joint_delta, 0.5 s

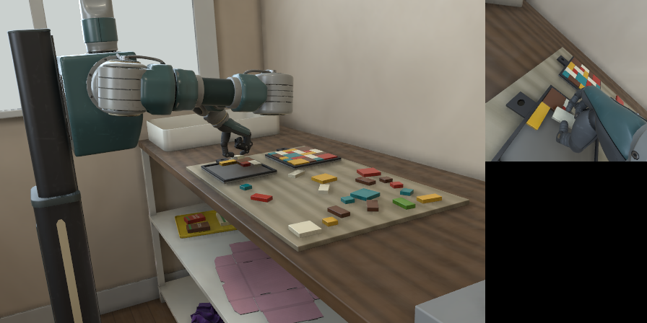R joints 82 2 -98 106 44 -92 103, 442 181 50, 0 2 -100, 100 5 0, 11, tips 18 29 107, 18 64 108, 7 45 63, -10 43 56, -22 41 51. Torso joints 647. Base. Camera -97 -1101 400, 38 89 -25, 91 -41 -7

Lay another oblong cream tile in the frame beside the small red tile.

R490479497486498475527489t500509496i502491496m500500500r500500500l500500500 B500500500
